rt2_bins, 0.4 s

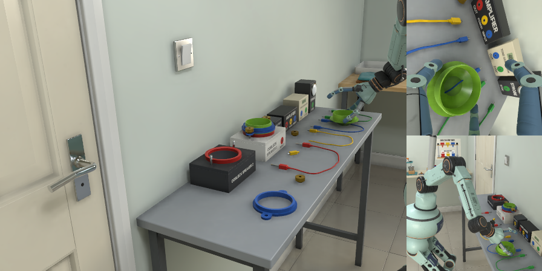R 532 -302 66, 64 42 -64, 74 -55 38, 126, tips 0 -73 147, 61 35 148, -61 35 148. Base. Camera -485 1140 566, 77 -55 -33, -60 -80 -5

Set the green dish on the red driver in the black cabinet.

0 128 128 128 128 128 128 38 128 136 130 128 128 128 136 123 130 128 128 128
